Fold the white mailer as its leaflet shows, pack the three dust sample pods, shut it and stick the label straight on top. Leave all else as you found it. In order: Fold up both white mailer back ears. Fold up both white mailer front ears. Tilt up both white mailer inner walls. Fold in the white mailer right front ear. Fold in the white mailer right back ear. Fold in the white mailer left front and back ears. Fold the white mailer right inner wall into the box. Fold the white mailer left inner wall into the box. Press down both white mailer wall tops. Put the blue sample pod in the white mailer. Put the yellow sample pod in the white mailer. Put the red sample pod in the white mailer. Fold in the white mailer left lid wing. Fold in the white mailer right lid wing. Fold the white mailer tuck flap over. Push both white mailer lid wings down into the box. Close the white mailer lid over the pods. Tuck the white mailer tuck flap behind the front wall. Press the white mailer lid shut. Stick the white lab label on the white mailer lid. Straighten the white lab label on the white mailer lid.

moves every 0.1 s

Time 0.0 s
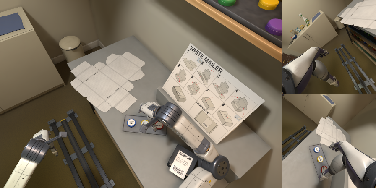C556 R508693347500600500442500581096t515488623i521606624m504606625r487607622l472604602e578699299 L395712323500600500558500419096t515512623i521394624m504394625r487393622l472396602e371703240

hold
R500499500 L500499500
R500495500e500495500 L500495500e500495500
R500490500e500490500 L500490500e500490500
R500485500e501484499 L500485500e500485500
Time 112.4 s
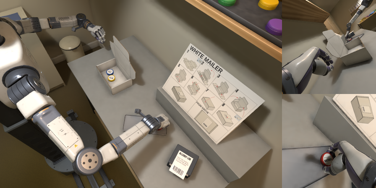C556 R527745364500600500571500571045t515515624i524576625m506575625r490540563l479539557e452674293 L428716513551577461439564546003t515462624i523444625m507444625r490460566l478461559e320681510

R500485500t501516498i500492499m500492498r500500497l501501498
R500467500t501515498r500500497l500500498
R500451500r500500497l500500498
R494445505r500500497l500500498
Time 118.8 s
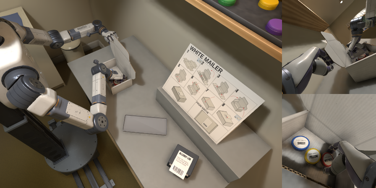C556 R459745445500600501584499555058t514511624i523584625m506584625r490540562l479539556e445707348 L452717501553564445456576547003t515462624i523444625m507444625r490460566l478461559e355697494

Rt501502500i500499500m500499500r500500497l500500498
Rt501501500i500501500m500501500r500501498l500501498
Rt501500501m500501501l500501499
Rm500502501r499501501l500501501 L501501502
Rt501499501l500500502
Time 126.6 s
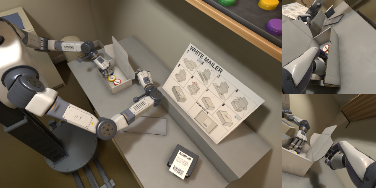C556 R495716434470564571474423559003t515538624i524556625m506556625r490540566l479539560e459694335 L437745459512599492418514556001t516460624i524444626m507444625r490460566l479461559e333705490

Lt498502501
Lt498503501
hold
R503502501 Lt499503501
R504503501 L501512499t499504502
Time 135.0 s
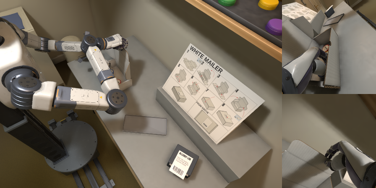C556 R473678456543586527572450547010t515534624i524559625m506559626r490540566l479539560e471675360 L437745458512599492418514556003t515462624i524444626m507444625r490460566l479461559e333705490

Rt500504500i500495500m500494500
Rt500504500i500495500m500494500
Rt500505500i500495500
Rt500504498i499498499m500498498r500500499 Lt497507502
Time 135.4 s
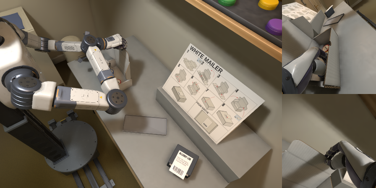C556 R473678456543586527572450547002t515537625i524554626m506554627r490540566l479539560e471675360 L437745458512599492418514556003t515462624i524444626m507444625r490460566l479461559e333705490

Rt501509497i498496498m500496497r500500497l500500498
Rt502514494i498494497m500494496l501500497
Rr500500497
R500502500501500500500t501514495m499493496r500500497l501501497 Lt498507502
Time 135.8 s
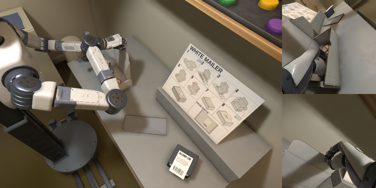C556 R473678456542586527572450547000t515539624i524554625m507554625r490540563l479539557e471675360 L437745458512599492418514556003t515462624i524444626m507444625r490460566l479461559e333705490

R493502496502500498500i498494498r500500497
R487503492503500497500r500500497l500500498
R483504490503500496500r500500497l500500498
R483506490502500496500
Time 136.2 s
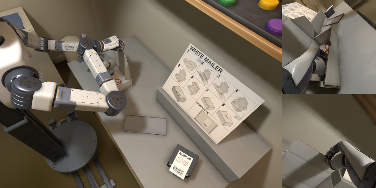C556 R468678453545584530571446545000t515539624i523553625m506553625r491540560l479540554e470677359 L437745458512599492418514556003t515462624i524444626m507444625r490460566l479461559e333705490

R484508490502500496500t502513496m500493497r500501497l500501498e497506497
R484509490502500496500e497506497
R484510490502500496500e496507497
R484512491502500496500i499493497r499501499l500501498e495509497
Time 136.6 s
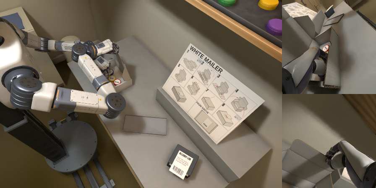C556 R461680448550580533567440543000t515540624i523554625m507554625r491541557l479541552e469680357 L437745458512599492418514556003t515462624i524444626m507444625r490460566l479461559e333705490

R486514491503500495500e494510496
R486516492504500494500e494511495
R486518492503500494500t502511496m499492496r500502499
R488521493503500494500
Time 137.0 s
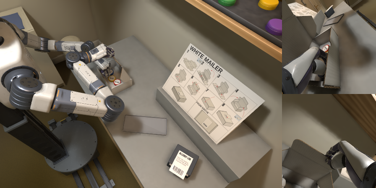C556 R455683444557574537562432540000t515541624i523554625m507554625r490542556l478541551e467683356 L437745458512599492418514556002t515461624i524444626m507444625r490460566l479461559e333705490

R490524494504500493500
R492526496504500493500e487520489 Lt499508502
R494528497504500493500e482525486
R497529499503500493500e480527483
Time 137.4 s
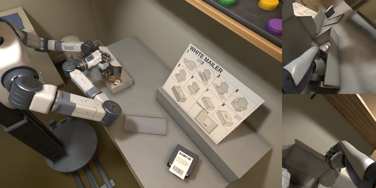C556 R451689441564565542555424535000t515539624i523553625m506553624r490543556l478541551e463690352 L437745458512599492418514556003t514462624i524444626m507444625r490460566l479461559e333705490

R499529500503500493500e481523483 Lt499508501
R502529502503500494500t502514495i500496499m499494498
R505530504502500496500 Lt500509501
R509529506501500497500
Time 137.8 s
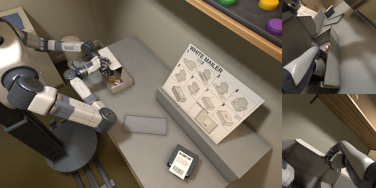C556 R450697441569556545547417530004t514534625i524552625m506554624r490543556l478541551e457697347 L437745458512599492418514556003t514462624i524444626m507444625r490460566l479461559e333705490

R513528508i499495498
R514523508t502517495i499495498m500493498
Rt500504499i499499500m500496499r500499501l500500501 Lt500508503
R505506503t501503499i499498499r500499502l500499502
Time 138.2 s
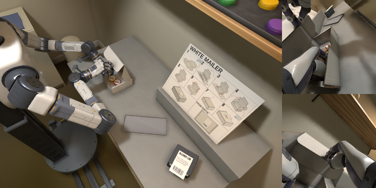C556 R453704443570555545546416530000t515543623i524552625m506551624r490543556l478541551e457697346 L437745459512599492418514556003t515462623i524444626m507444625r490460566l479461559e333705490

Rt501504499i499497499m500497499
Rt501506497i499496498m500496498
Rt501507497 Lt499508502
R501492501499500502500t500501499i500501500m500501500r500500501l501500501e504497503
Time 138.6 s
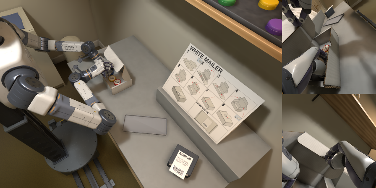C556 R453705443570555545547417530000t515543623i523552625m506551624r490542558l478540553e457697346 L437745458512599492418514556003t515462624i524444626m507444625r490460566l479461559e333705490

R498480499498500503500t500487501i502512501m500513501r500500503l501500502e506494505
R501470501497500505500t500476502i501522501m500519501r500499504l501499506e508491508
R505468504496500507500t500475502i500517500m500523501l500499505e508490510
R509468506495500507500i499515500m500519500l500500503e510489512
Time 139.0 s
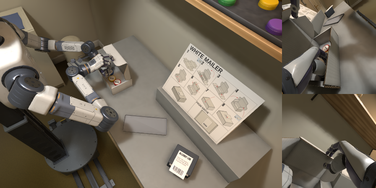C556 R453694443566562543552421533035t515521625i524571625m506572625r490541562l479539558e459695348 L437745459512599492418514556003t515462624i524444626m507444625r490460566l479461559e333705490

R510468506495500507500r500500502l500500502e510488514
R507468503496500506500t500498500m500503500e509488515
R502468500497500506500m500498500r500500502e507489515 L499511500
R502477493497498509500r500500502 L500496500
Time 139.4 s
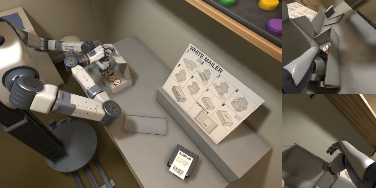C556 R454682443560569539558428538045t515517625i524576625m506578625r490541564l479539559e463690353 L437745458512599492418514556003t515462624i524444626m507444625r490460566l479461559e333705490

R508490486495495514500 L500475500
R513499480494493517500 L501454500500501500500
R513501477495492518500r500499501 L500443500500501499500t500497500
R511501476495492518500 L494447508499498498500t501494499
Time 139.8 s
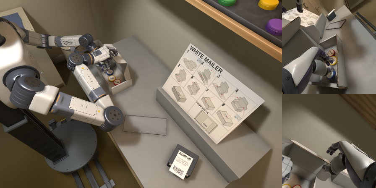C556 R458681436540583538568445548045t515517625i524576625m506577625r490541566l479539559e466687344 L437728459512599492419514557008t514467626i524444626m507444625r490460566l479461559e335702494

R512502478495492518500e507480457 L488456519497494495500
R512503479494492518500e506477457 L480468532496489493500t501496499
R513503479494492519500 L474480539495487491500t500498499
R513503479495492518500 L472487543494485490500
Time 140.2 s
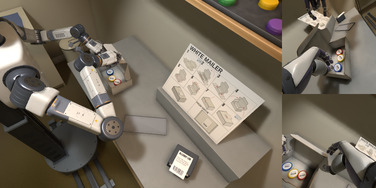C556 R462682428516593534573466559045t515517625i524576625m506577625r490540566l479539559e468679328 L430717470522597490414525544003t515462624i524444626m507444625r490460566l479461559e324697499

R515504478497491518500 L473489544493485489500
R519506481501489516500 L481488540491487491500
R522508485506487514500 L492488535487490493500
R525509491511487510500 L504488529484493495500
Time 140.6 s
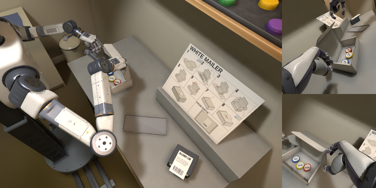C556 R468684422492593537569479569045t515517625i524576625m506577625r490540566l479539559e465670309 L424712485536591481412540525003t515462624i524444626m507444625r490460566l479461559e306691500

R526510495515487507500 L512488525482495496500
R525511499517488504500 L517488520481497496500
R524511500517489503500 L518488518481497496500
R523511500517490503500 L517488517482498497500
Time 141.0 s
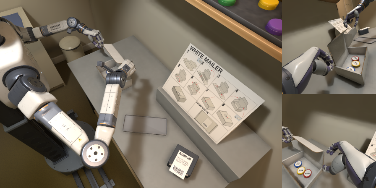C556 R477688422479582553559468574045t515517625i524576625m506577625r490540566l479539559e460665298 L430707492542582462413549510003t515462624i524444626m507444625r490460566l479461559e310694499

R522510500516490503500 L516489516483498497500
R522510500515491502500e496510500 L516490515484498497500
R522510501515492502500e493527508 L516491514484498497500
R522512503515491502500e490543516 L517490514484498498500
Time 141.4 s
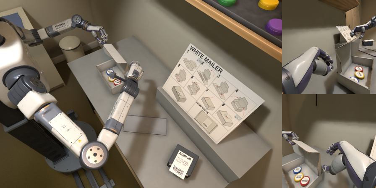C556 R485691423469570565552455573045t515517625i524576625m506577625r490540566l479539559e458668297 L436702497546570446415553497003t515462624i524444626m507444625r490460566l479461559e318697498

R522519509515491502500 L524488511484498497500
R520524513513492501500 L528487506485499498500
R512519511509495501500 L521491503490499498500
R505509505 L510496501
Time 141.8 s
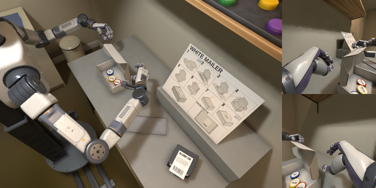C556 R491698427462559571546446570045t515517625i524576625m506577625r490540566l479539559e454687308 L445698499549559436417554487003t515462624i524444626m507444625r490460566l479461559e328699497

hold
L498499499
hold
hold
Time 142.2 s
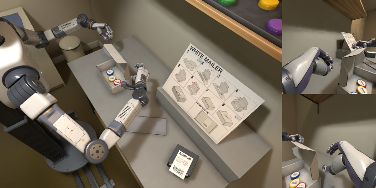C556 R491697427462559571546445570045t515517625i524576625m506577625r490540566l479539559e454687308 L444697499549559436417555487003t515462624i524444626m507444625r490460566l479461559e328699496

hold
R498500499 L500501500
L500500500
hold
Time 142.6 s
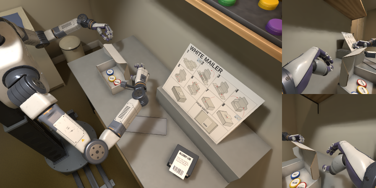C556 R490697426462559571546445570045t515517625i524576625m506577625r490540566l479539559e454687308 L444697499549559436417555487003t515462624i524444626m507444625r490460566l479461559e328699496

hold
hold
Lt500501500i500499500m500499500
L500500500t500513500i500487500m500487500
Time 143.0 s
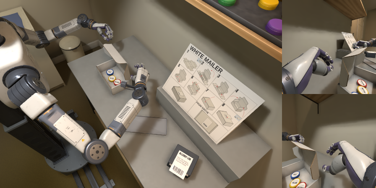C556 R490698426462559571546445570045t515517625i524576625m506577625r490540566l479539559e454687308 L445698499549559436417555487004t515463624i524443626m507443625r490460566l479461559e328699496

Lt500521500i499485500m500481500
Li500483500m500482500
Li500489500
hold
